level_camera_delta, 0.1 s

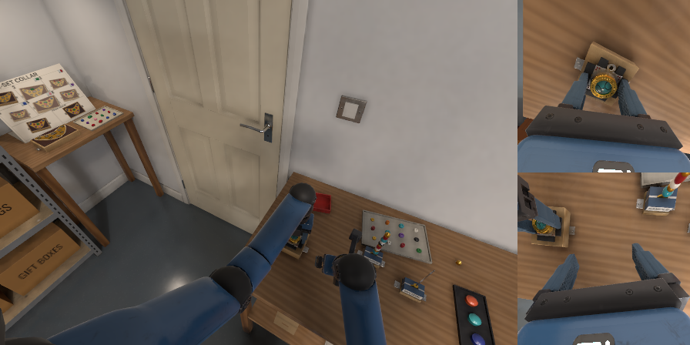R 230 701 316, 11 88 46, 97 0 -24, 94. L 126 754 444, 0 100 -1, 97 0 -24, 54. Base. Camera 802, 0 70 71, 100 0 0

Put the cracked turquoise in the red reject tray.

L500499500500499500460 B500500500
